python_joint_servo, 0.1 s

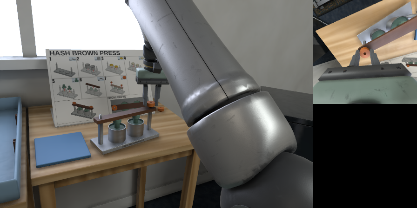R joints -10 49 -41 78 33 65 159, 634 -153 126, 0 0 -100, 25 97 0, 30. Torso joints 473. Base. Camera -62 213 421, 82 -46 -36, -46 -88 8
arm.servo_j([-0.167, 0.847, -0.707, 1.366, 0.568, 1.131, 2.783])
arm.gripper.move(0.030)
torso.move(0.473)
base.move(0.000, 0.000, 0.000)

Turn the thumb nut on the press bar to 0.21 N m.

arm.gripper.move(0.042)
